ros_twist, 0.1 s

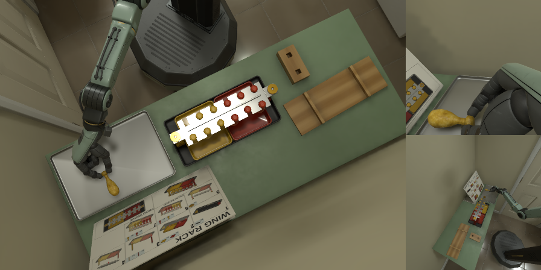R 739 247 882, 31 62 -72, 89 -46 -3, 4, tips 19 39 148, 22 72 149, 8 52 82, -13 48 73. Base. Camera 564 535 2028, -9 -8 -99, -56 83 -1

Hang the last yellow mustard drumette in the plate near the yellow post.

twist: {linear: {x: 0.001, y: -0.001, z: 0.089}, angular: {x: 0.00, y: 0.00, z: 0.00}}
gripper: {position: 0.000}
thumb: {thumb_x: 0.000, thumb_y: 0.000, thumb_z: 0.000}
index: {index_x: 0.000, index_y: 0.000, index_z: 0.000}
middle: {middle_x: 0.000, middle_y: -0.002, middle_z: -0.011}
ring: {ring_x: 0.000, ring_y: -0.001, ring_z: -0.010}
cmd_vel: {linear: {x: 0.000, y: 0.000}, angular: {z: 0.00}}
